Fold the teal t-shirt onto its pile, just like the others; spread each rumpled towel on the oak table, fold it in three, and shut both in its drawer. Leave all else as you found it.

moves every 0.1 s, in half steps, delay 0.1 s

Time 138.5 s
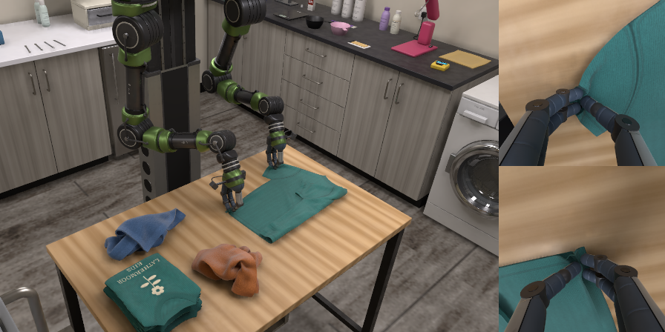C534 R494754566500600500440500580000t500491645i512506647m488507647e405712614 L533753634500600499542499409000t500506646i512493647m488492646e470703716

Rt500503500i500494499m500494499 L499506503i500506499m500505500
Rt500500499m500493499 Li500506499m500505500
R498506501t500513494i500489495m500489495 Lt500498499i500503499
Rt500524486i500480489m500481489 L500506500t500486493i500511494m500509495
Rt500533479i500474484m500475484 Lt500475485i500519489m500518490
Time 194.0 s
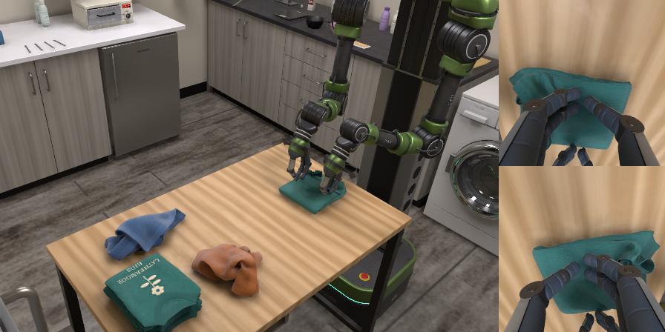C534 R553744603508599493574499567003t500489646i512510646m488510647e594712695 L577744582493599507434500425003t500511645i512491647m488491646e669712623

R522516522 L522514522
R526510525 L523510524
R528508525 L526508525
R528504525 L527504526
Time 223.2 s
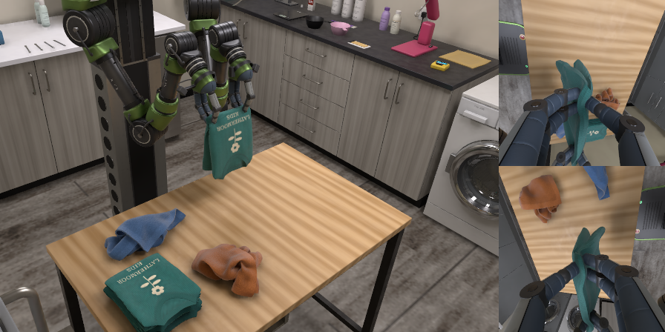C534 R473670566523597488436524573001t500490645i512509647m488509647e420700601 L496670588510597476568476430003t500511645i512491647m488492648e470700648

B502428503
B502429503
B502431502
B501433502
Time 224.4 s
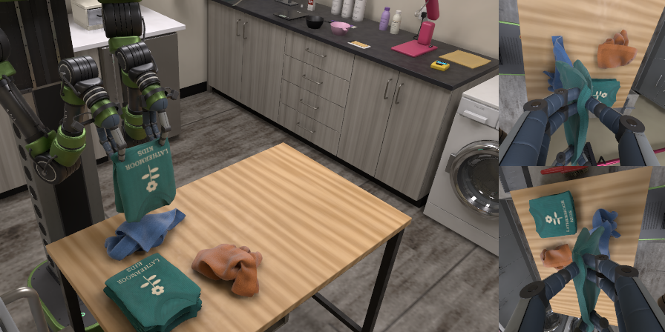C534 R417670510523597489435524572001t500490645i512509647m488509647e362700543 L440670532511597476569476432003t500511645i512491647m488492648e412700591

B500465501
B500470501
B501475501
B501480501
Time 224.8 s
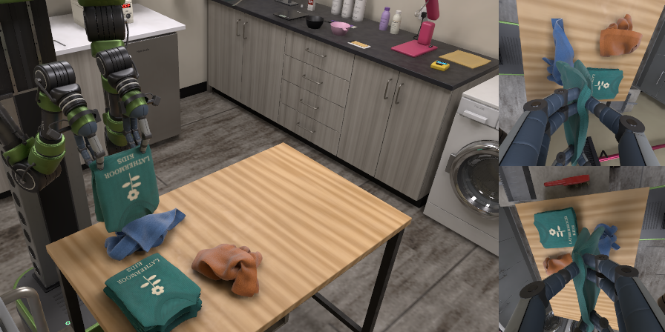C534 R407670500523597489434524572001t500490645i512509647m488509647e351700532 L429670522511597476569476432003t500511645i512491647m488492648e401700581

B500485501
B500491500
hold
hold
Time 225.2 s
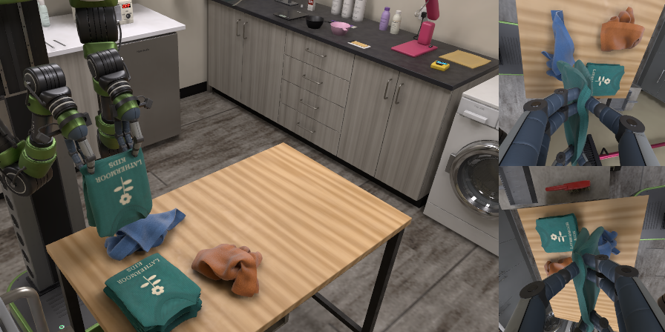C534 R403670496523597489434524571001t500490645i512509647m488509647e347700527 L426670518511597477569476432003t500511645i512491647m488492648e396700576

hold
hold
hold
hold
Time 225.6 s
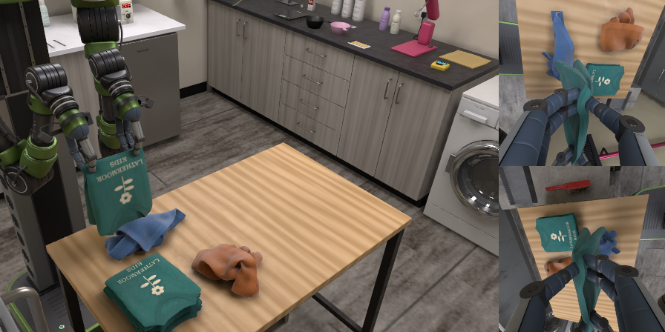C534 R404670496523597489434524571001t500490645i512509647m488509647e347700527 L427670519511597476569476432003t500511645i512491647m488492648e396700576

hold
hold
hold
hold
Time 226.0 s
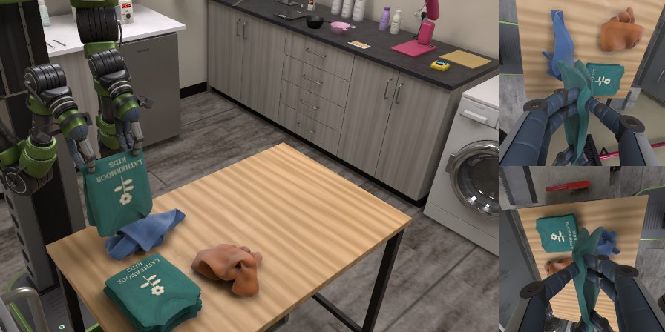C534 R403670496523597489434524571001t500490645i512509647m488509647e347700527 L426670518511597476569476432003t500511645i512491647m488492648e396700576

hold
hold
hold
hold
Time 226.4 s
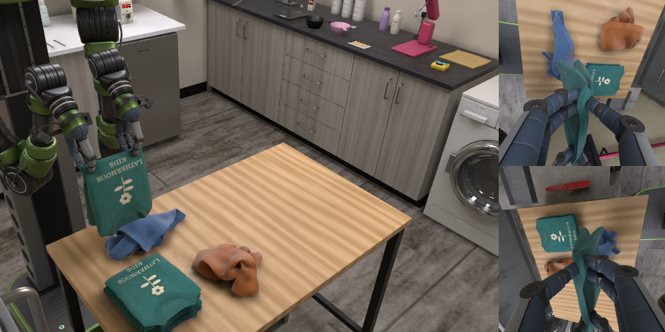C534 R404670496523597489434524571001t500490645i512509647m488509647e347700527 L426670519511597476569476432003t500511645i512491647m488492648e396700576

hold
hold
R501498497 L502498496
R507500492 L507500492
R512500484499500498500 L512500484499500498500
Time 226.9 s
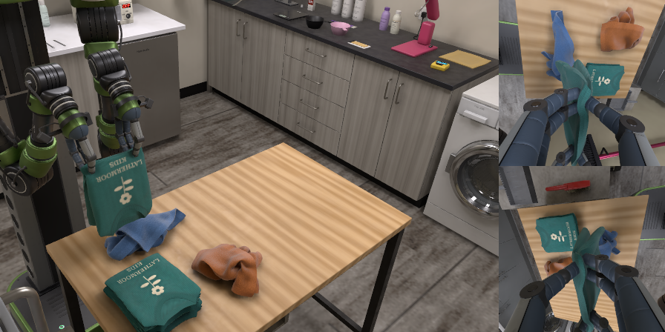C534 R404670496523597489434524571001t500490645i512509647m488509647e347700527 L426670518511597476569476432003t500511645i512491647m488492648e396700576

R517500477 L515500478
R520500470496500498500 L520500470496500498500
R524500465496500498500 L524500465
R527502459495500496500 L530502460495500496500
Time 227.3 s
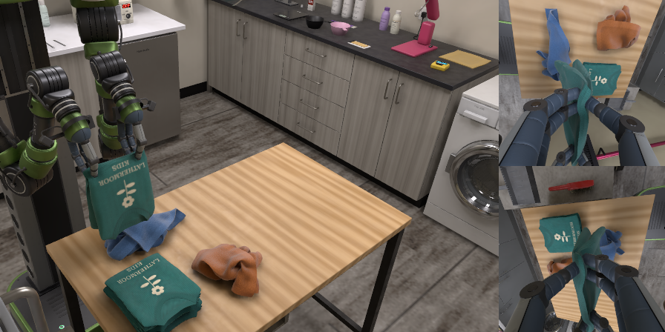C534 R407671492524596488434525571001t500490645i512509647m488509647e347699525 L429671514512596476569474432003t500511645i512491647m488492648e397699575

R531502454495500496500 L532502456
R536502450495500496500 L537502451495498496500
R537500449495500496500 L537500449495498496500
R541502447495500496500 L541502447494498494500
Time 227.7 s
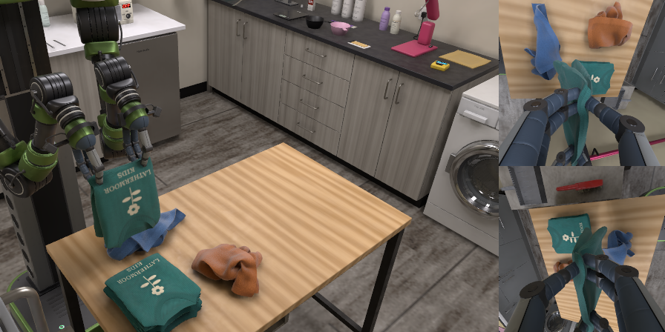C534 R412671484526596486435528571001t500490645i512509647m488509647e348698523 L435671507513596474569472433003t500511645i512491647m488492648e399698573

R540502445494500494500 L541502447
R542502444 L541502447495500496500
R542500444494498494500 L543500446495500496500
R542500444 L543502446494500494500
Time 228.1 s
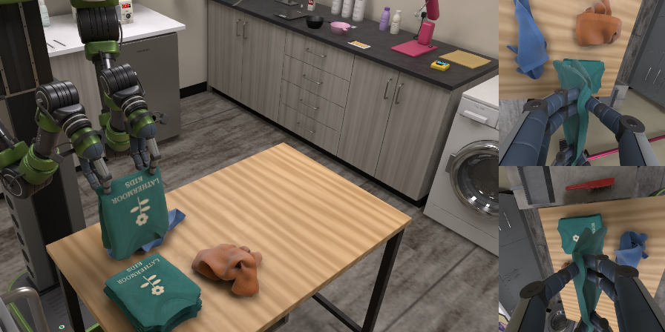C534 R419672475528595484436531570001t500490645i512508647m488509647e349696519 L441672498515595472568469434003t500511645i512491647m488492648e401695570

R543502443494500494500 L544500445
R543500443494500494500 L546502444494500494500
R545500442494500494500 L546502444
R546500444494500494500 L546500444493500495500
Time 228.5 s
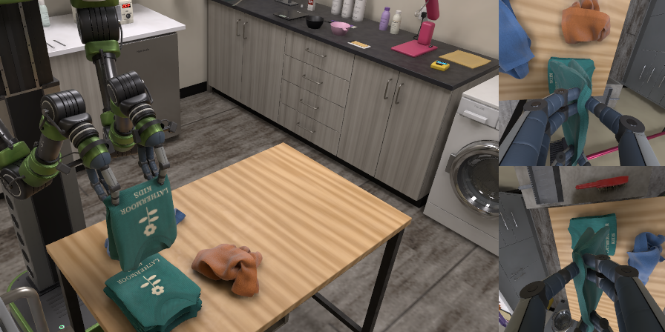C534 R426672466530594482436534569001t500490645i512508647m488509647e351694515 L449672489518594470567466434003t500511645i512491647m488492648e404693567

R548500443 L548500443
R548502443494500494500 L548500443493498495500
R549502440 L550502442494498494500
R550502442494500494500 L550502442494500494500
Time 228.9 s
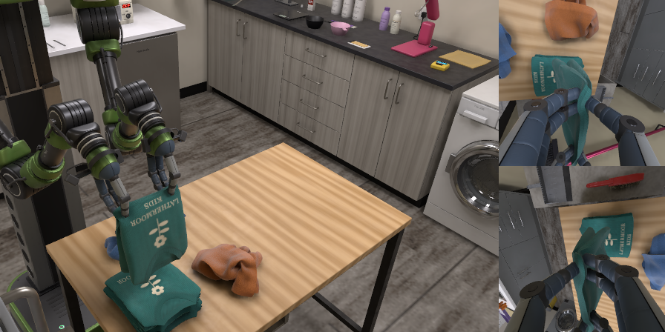C534 R434672456532592480437537568001t500490645i512508647m488509647e354690512 L457673479520592467567463436003t500511645i512491647m488492648e407689564

R550502442494500494500 L550504442494500494500
R548504443494500494500 L549504444
R549506444494500494500 L550508446495500496500
R548510447494500494500 L548510447495500496500
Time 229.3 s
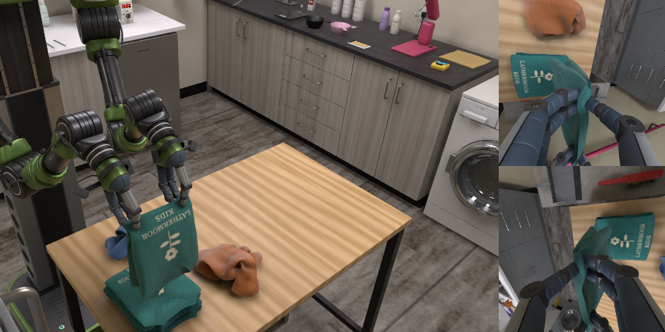C534 R442673447534591477438540567001t500490645i512508647m488508647e357687508 L465673469522591465566460436003t500511645i512491647m488492648e410685560

R546514448494500494500 L547514450494500494500
R546518451 L546518451494500494500
R542522453495500496500 L543522455493500495500
R540526457494500494500 L540526457493500495500
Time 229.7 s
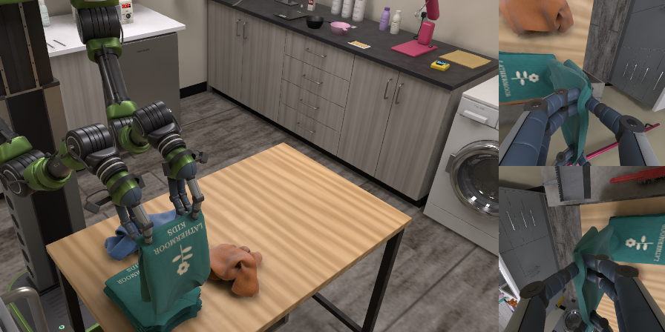C534 R450676438537590475439543566001t500490645i512508647m488508647e359683504 L473676461524590463565457437003t500511645i512491647m488492648e413680557

R536534459494500494500 L537534460
R533538465494500494500 L535538464495500496500
R529542470 L531542470495500496500
R525546474495500496500 L527546475
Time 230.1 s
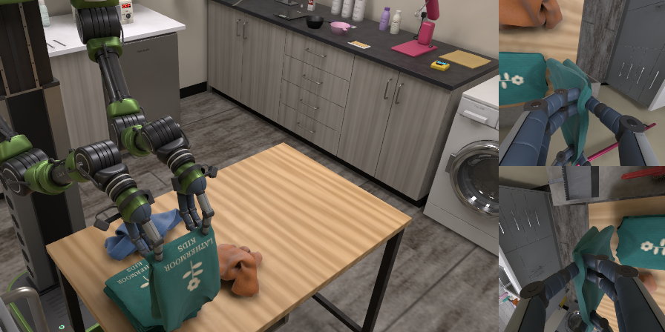C534 R456681431539588473440546565001t500490645i512508647m488508647e361680502 L479682454526588461564454438003t500511645i512491647m488492648e415677556

R522548478 L523546480495498496500
R520546482 L518546483
R516544484498500497500 L514544485
R514538488 L512540489498500497500
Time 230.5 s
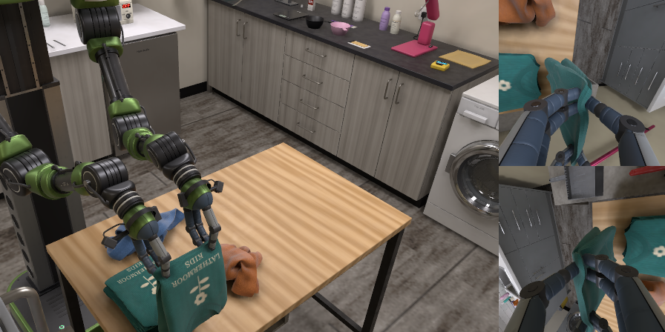C534 R460689428540587472440548564001t500490645i512508647m488508647e361680502 L483689450528587460564452440003t500511645i512491647m488492648e416677555

R510534490 L511534491
R508528493 L508528493
R504522495497500499500 L506520494
L503512498
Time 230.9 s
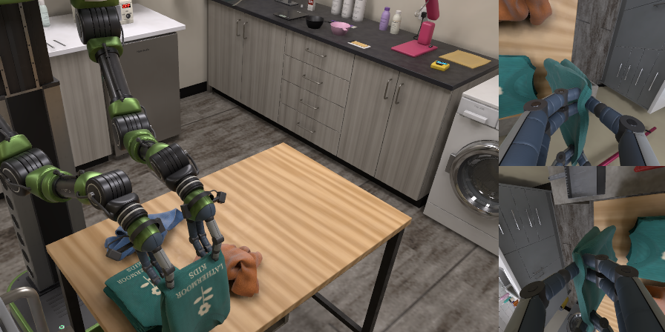C534 R462695426541587472441549564001t500490645i512508647m488508647e361679501 L485695448529587459563451440003t500511645i512491647m488492648e417676555

hold
hold
hold
R498498501
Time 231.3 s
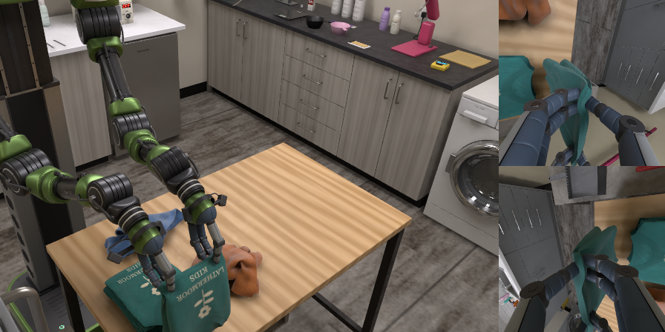C534 R462696425541586471441549564001t500490645i512508647m488508647e361680502 L485696448529587459563451440003t500511645i512491647m488492648e417676555

hold
hold
L498496504
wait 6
R494500506499500498500 L495500507497500499500
R488504511 L490504510
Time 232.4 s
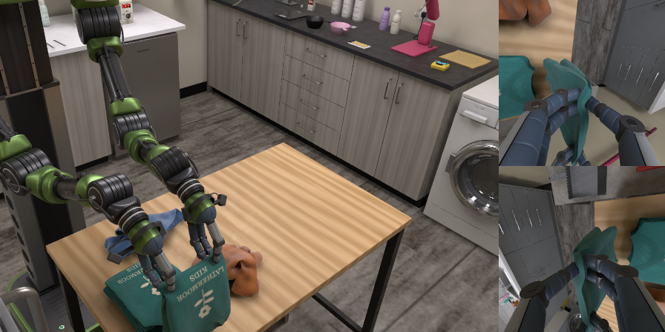C534 R463696425541586471441549564001t500490645i512508647m488508647e361679501 L485696448529587459563451440003t500511645i512491647m488492648e417676555

R480508518 L482510517
R474512524499500498500 L474512524499500498500
R470516529498500497500 L470516529498500497500
R467520531 L465518532
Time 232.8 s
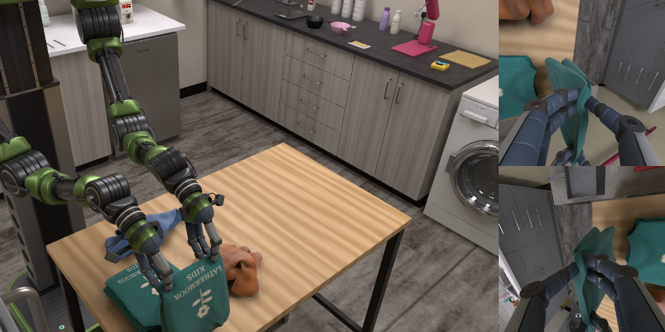C534 R460697427542586470441550564001t500490645i512508647m488508647e359683503 L483698450529586458563450440003t500511645i512491647m488492648e415680558

R463520533498500497500 L464522534496500498500
R464522534498498497500 L464524534496500498500
R463524535496498498500 L464524534496500498500
R464524534495500496500 L464524534496500498500
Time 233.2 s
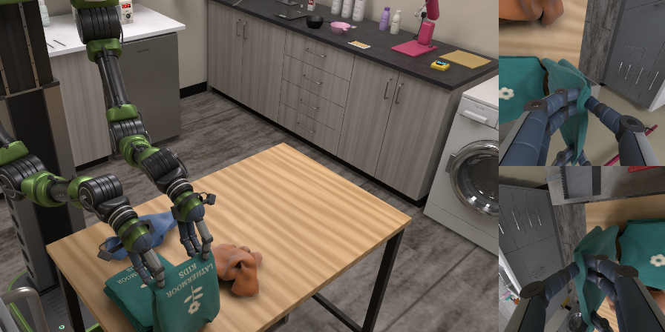C534 R455701432543585470442552563001t500490645i512508647m488508647e353689507 L478701455530585457562448441003t500511645i512491647m488492648e411687563

R464524534495500496500 L464524534495500496500
R464526534 L464526534495500496500
R464526534495500496500 L465528536495500496500
R464528534495500496500 L467528535495500496500
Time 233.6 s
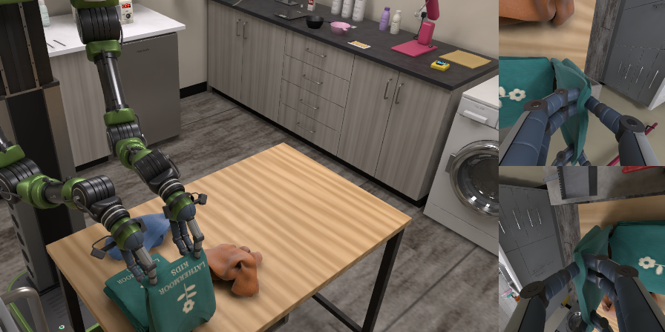C534 R450705437545583468443554562001t500490645i512508647m488508647e347696512 L472705460532583455561445442003t500511645i512491647m488492647e406693569

R466528533495500496500 L467530535497500495500
R466528533495500496500 L467528535497500495500
R466530533497500495500 L466530533495500496500
R466530533497500495500 L469530534495500496500
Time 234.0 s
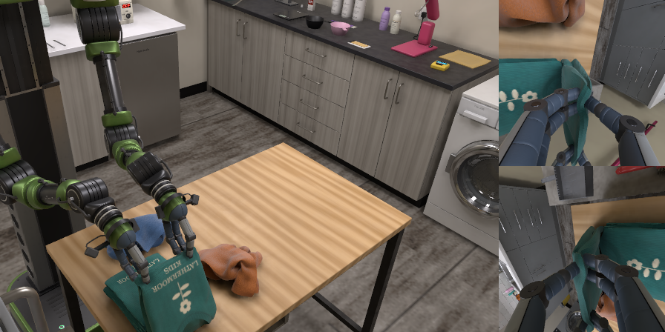C534 R445709442547581466444557560001t500490645i512508647m488508647e340701518 L467710465534582453559443443003t500511645i512491647m488492647e402699576

R468530532495500496500 L469530534495500496500
R469530534495500496500 L469530534495500496500
R469532534495500496500 L469530534495500496500
R467532535495500496500 L469532534495500496500
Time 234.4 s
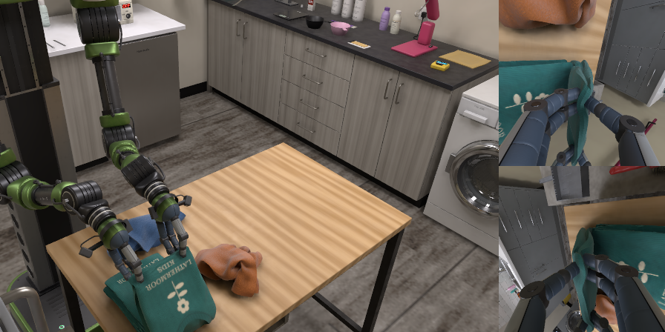C534 R440715447549580464446560559001t500490645i512508647m488508647e333705523 L462715470536580451558440445003t500511645i512491647m488492647e398703583

R468532532495500496500 L468532532495500496500
R468532532494500494500 L468532532495500496500
R468532532494500494500 L468532532494500494500
R468532532494500494500 L468532532494500494500
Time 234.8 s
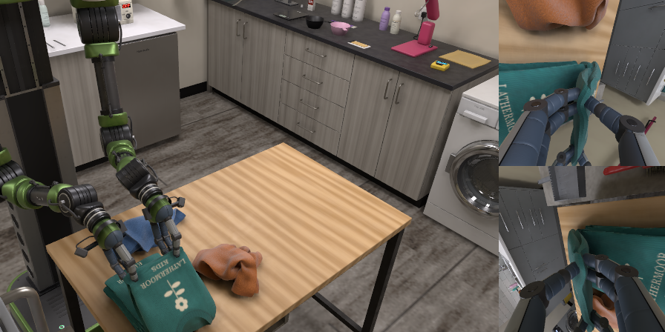C534 R435720452551577462447563558001t500490645i512508647m488508647e326708528 L457720475538577449556437446003t500511645i512491647m488492647e394707590

R468532532494500494500 L468532532494500494500
R468532532494500494500 L468532532494500494500
R468530532494500494500 L468532532494500494500
R470530531494500494500 L470532531494500494500
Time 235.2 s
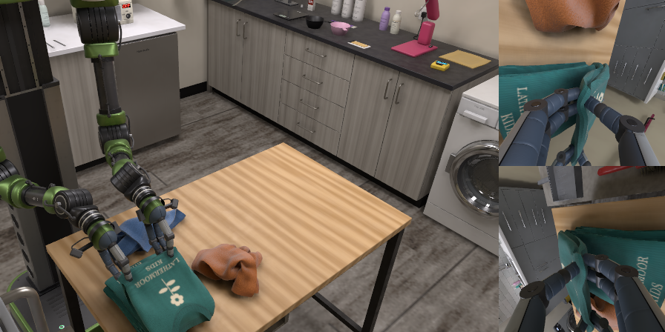C534 R430725457553575460450566556001t500490645i512508647m488508647e319711533 L453725479540575447554434448003t500511645i512491647m488492647e390709598

R470530531495500496500 L471530530494500494500
R470530529495500496500 L473528529495500496500
R474526527495500496500 L474526527495500496500
R476524523495500496500 L475522526495500496500
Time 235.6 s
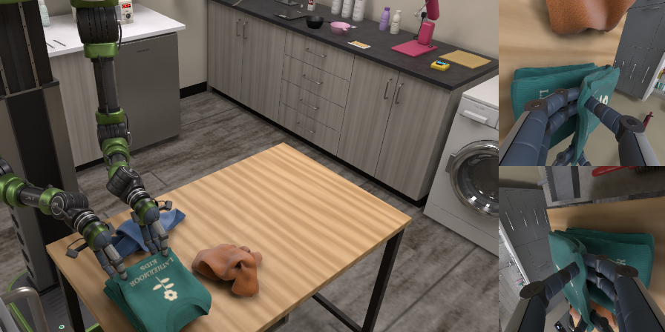C534 R425730461555572458451569554001t500490645i512508647m488508647e312712537 L448730484542572445552431450003t500511645i512491647m488492647e386711605

R480520521495498496500 L479522524
R481518520 L481518520496500498500
R484514516 L486516515496500498500
R486510512499500498500 L488510511
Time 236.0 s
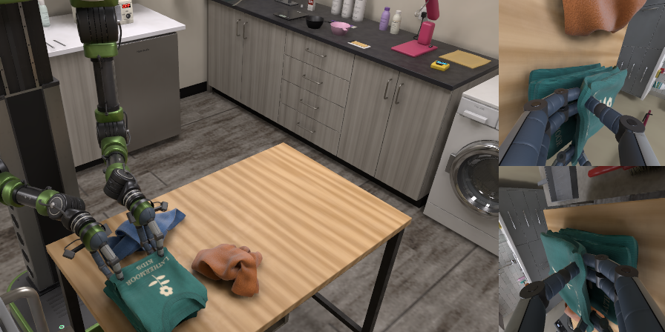C534 R422734465557570456453571552001t500490645i512508647m488508647e307712540 L445734488544570443551429451003t500511645i512491647m488492647e384712610

L492506507
R496502505499500498500
L498500504
hold
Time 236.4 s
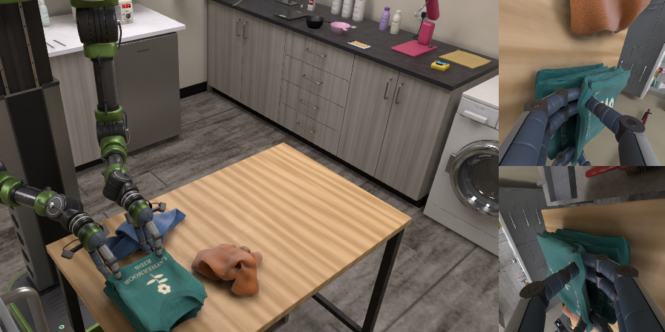C534 R421735466557569456453572552001t500490645i512508647m488508647e305712541 L443735489544569443550428452003t500511645i512491647m488492647e384712611

hold
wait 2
R496500505 L498500504
R492502507499500498500 L495502507499498498500
R490502510 L493502511
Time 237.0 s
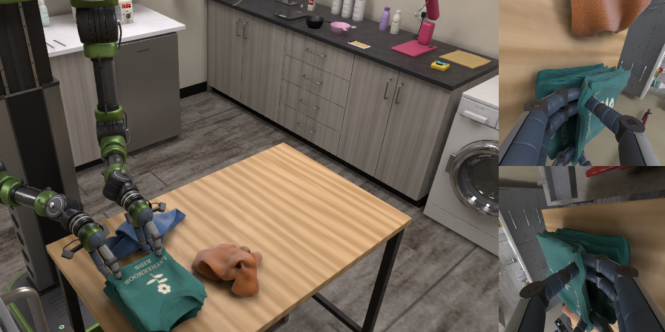C534 R421735466558569456453572551001t500490645i512508647m488508647e305712542 L443735489544569443550428452003t500511645i512491647m488492647e384712612

R489502513496502498500 L489502513498498497500
R487502514 L489502513
R487504514 L489504513
R487504514499500498500 L489504513497500499500
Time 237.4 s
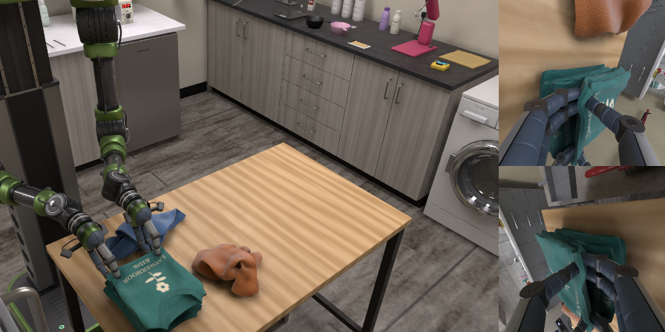C534 R419736468558568455454573551001t500490645i512508647m488508647e303712543 L442736490545568443550427453003t500511645i512491647m488492647e383712613

R489504513499500498500 L488504516
R489504513 L489502513498500497500
R490502510497500499500 L491500512
R493502508
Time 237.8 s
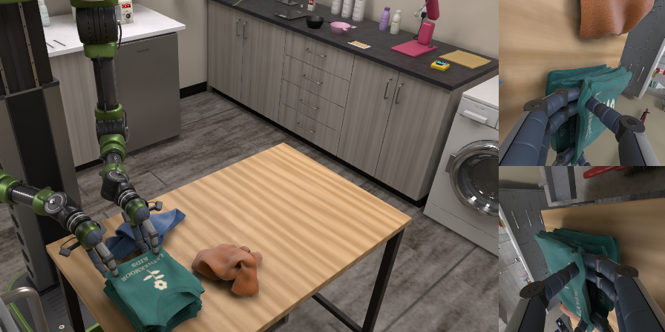C534 R418736470558567454455574550001t500490645i512508647m488508647e300712544 L440737492546567442549426454003t500511645i512491647m488492647e382712616

hold
hold
L499500503
hold
